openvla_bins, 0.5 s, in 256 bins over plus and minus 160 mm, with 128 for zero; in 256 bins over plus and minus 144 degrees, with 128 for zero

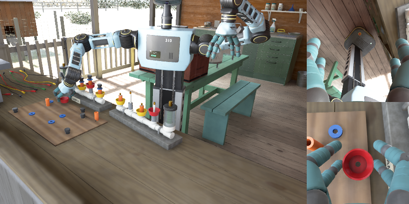R -531 -36 1377, -51 50 70, 66 -29 69, 48, tips 18 -32 131, 19 32 131, -19 34 131, -19 -33 131. L 305 -208 1020, -3 92 40, -93 13 -35, 112, tips 19 66 131, 19 -66 131, -19 -66 131, -19 66 131. Base. Camera 1465, 3 -92 -40

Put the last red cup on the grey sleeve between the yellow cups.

129 117 123 128 128 128 112 128 128 128 128 128 128 128 128 128 128 128 128 128 128 128 128 128 128 255 128 128 128 128 128 128 128 128 128 128 128 128 128 128 128
